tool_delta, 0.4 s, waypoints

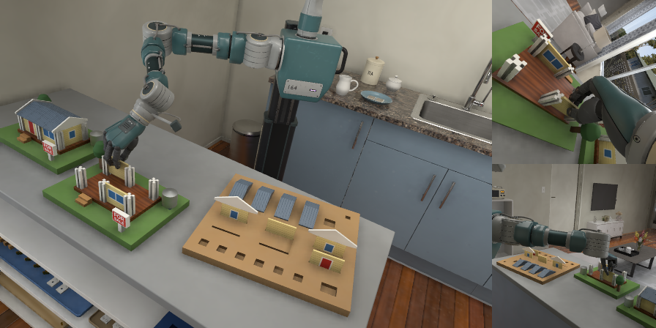R -281 582 857, -25 96 10, -52 -5 -85, 2, tips 15 38 125, 24 54 126, 6 56 126, -10 41 62, -21 40 56. Base. Camera 1538, 8 53 85, 99 -15 0

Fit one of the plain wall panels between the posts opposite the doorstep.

R502500506500500500498t501504499i499498499m500498499r500500500l500500500 B500500500
